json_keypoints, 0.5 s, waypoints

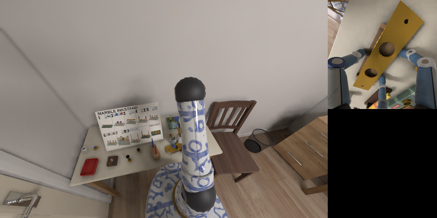R 374 -74 837, 3 1 -100, 100 9 3, 87, tips 0 -52 147, 44 26 147, -44 26 147. Base. Camera 20 132 1599, 69 -16 -70, -23 -97 0
{"arm": {"points": [370.8, -74.3, 956.9, 321.0, -78.2, 835.3, 428.0, -69.0, 838.7], "thumb": [0.0, -52.4, 146.7], "index": [44.3, 25.9, 146.7], "middle": [-44.5, 25.9, 146.8]}, "base": [0.0, 0.0, 0.000]}

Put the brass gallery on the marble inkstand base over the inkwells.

{"arm": {"points": [370.7, -74.4, 962.5, 320.7, -78.3, 840.8, 428.4, -69.1, 844.3], "thumb": [0.0, -52.7, 146.8], "index": [45.3, 26.2, 146.6], "middle": [-45.8, 26.1, 146.8]}, "base": [0.0, -0.1, 0.000]}
